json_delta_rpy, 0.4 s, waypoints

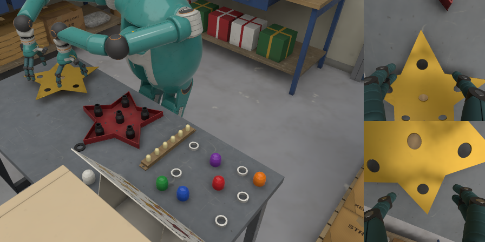R 473 -327 78, 0 0 -100, 84 54 0, 114, tips 0 -66 145, 12 65 147, -12 65 147. L 405 -145 80, 0 1 -100, 100 -3 0, 114, tips 0 66 146, 12 -65 147, -12 -65 147. Base. Camera 1034 1074 948, -57 -49 -66, -66 75 1

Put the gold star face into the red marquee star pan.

{"right": {"position": {"x": -12.0, "y": 7.0, "z": -39.2}, "rotation": {"roll": 0.0, "pitch": 0.1, "yaw": 0.5}, "thumb": {"thumb_x": 0.0, "thumb_y": -0.2, "thumb_z": 0.0}, "index": {"index_x": 0.0, "index_y": 0.4, "index_z": -0.1}, "middle": {"middle_x": 0.0, "middle_y": 0.4, "middle_z": -0.1}}, "left": {"position": {"x": -3.6, "y": -6.3, "z": -40.6}, "rotation": {"roll": 0.1, "pitch": 0.0, "yaw": -0.4}, "grip": 0.90, "thumb": {"thumb_x": 0.0, "thumb_y": 0.1, "thumb_z": -0.1}, "index": {"index_x": 0.0, "index_y": -0.1, "index_z": -0.1}, "middle": {"middle_x": 0.0, "middle_y": -0.1, "middle_z": -0.1}}, "base": {"forward": -0.3, "left": 0.1, "turn_left": 0.0}}
